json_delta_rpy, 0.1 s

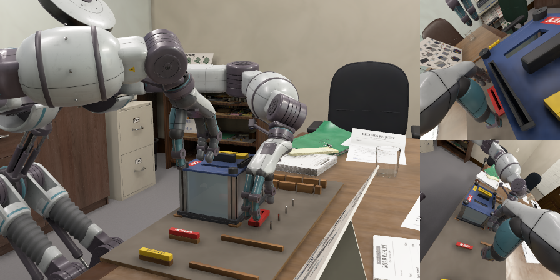R 696 -262 965, -2 -1 -100, 18 98 -1, 62, tips 21 17 153, 33 99 154, 9 99 155. L 787 -73 804, 0 0 -100, 4 100 0, 102, tips 21 3 153, 34 -119 155, 9 -119 154. Base. Camera 1177 -1154 1223, -43 88 -21, 90 44 -1

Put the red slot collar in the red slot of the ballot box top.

{"right": {"position": {"x": 1.9, "y": -11.9, "z": -0.1}, "rotation": {"roll": 0.0, "pitch": -0.3, "yaw": -3.8}}, "left": {"grip": 0.85}}
